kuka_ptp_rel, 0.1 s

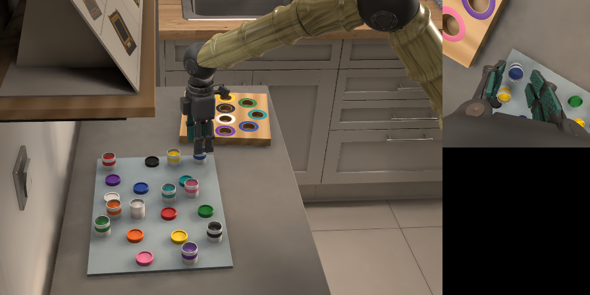R joints 142 0 -41 98 29 -56 -52, 675 -566 935, 0 0 -100, 0 100 0, 50. Torso joints 468. Camera 1083 715 1833, -28 -78 -56, -95 32 3

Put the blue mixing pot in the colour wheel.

PTP_REL {A1 -0.32, A2 0.25, A3 0.22, A4 0.07, A5 0.08, A6 0.49, A7 -0.05}
